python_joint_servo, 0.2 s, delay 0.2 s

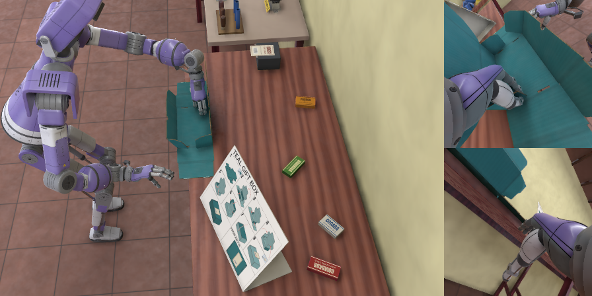R joints 16 33 -49 85 -95 -67 125, 405 -230 697, 78 -25 -57, 58 -6 81, 96, tips 15 -12 123, 21 106 124, 4 106 125, -13 107 122. L joints 79 23 -52 66 70 -78 -57, 566 107 809, 1 23 -97, -8 97 23, 22, tips 16 -44 123, 23 -57 125, 4 -105 124, -13 -107 121. Torso joints 426. Base. Camera 593 -1410 2399, 3 62 -79, 100 -8 -2
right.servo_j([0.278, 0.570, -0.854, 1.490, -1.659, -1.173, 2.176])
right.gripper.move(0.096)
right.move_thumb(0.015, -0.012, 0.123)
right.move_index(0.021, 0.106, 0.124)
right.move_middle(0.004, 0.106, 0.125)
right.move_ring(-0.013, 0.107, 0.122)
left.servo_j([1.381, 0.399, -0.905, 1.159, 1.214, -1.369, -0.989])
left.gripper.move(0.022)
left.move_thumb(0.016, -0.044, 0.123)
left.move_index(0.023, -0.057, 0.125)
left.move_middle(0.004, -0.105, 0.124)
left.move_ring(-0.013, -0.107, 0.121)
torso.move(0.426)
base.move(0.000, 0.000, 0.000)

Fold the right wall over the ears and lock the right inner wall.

right.servo_j([0.361, 0.547, -0.828, 1.462, -1.609, -1.094, 2.136])
right.gripper.move(0.092)
right.move_thumb(0.015, -0.008, 0.124)
right.move_index(0.021, 0.096, 0.126)
right.move_middle(0.004, 0.101, 0.125)
right.move_ring(-0.013, 0.102, 0.122)
left.servo_j([1.384, 0.383, -0.924, 1.123, 1.194, -1.368, -0.997])
left.gripper.move(0.007)
left.move_thumb(0.012, -0.065, 0.113)
left.move_index(0.021, -0.046, 0.121)
left.move_middle(0.005, -0.106, 0.126)
